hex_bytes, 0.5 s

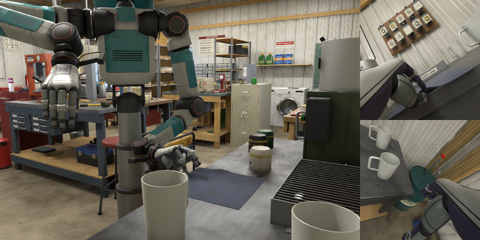R -256 109 666, 0 100 0, 21 0 -98, 93, tips 15 -10 122, 21 103 119, 4 105 123, -13 105 119, -28 101 98. L 17 312 869, 58 62 -53, -53 78 33, 18, tips 14 -35 122, 21 -50 118, 4 -86 123, -12 -87 120, -26 -79 106. Camera 331, 0 16 99, 100 1 0

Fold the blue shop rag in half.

8008008008008008000008008008008008008008008008008008008008008008007E07248633BF909777EBC7FD8108147F38447E6800800800800800800800800800
